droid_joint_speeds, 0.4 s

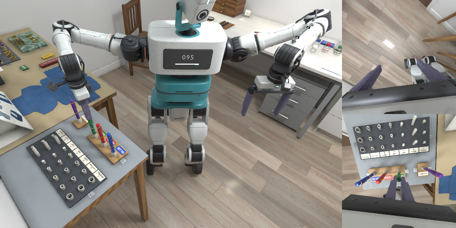R joints 67 107 -60 131 -80 92 -95, 265 -432 167, 1 0 -100, -87 -50 -1, 15. L joints -17 119 34 127 121 -84 48, 327 295 242, 0 0 -100, 0 -100 0, 128. Torso joints 347. Base. Camera 919 -120 831, -70 6 -71, 4 100 4

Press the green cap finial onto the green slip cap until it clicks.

[0.01, 0.00, 0.02, 0.00, 0.02, 0.03, 0.00, 0.75, 0.00, 0.00, 0.00, 0.00, 0.00, 0.00, 0.00, 0.00, 0.000, 0.000, 0.000, 0.000]
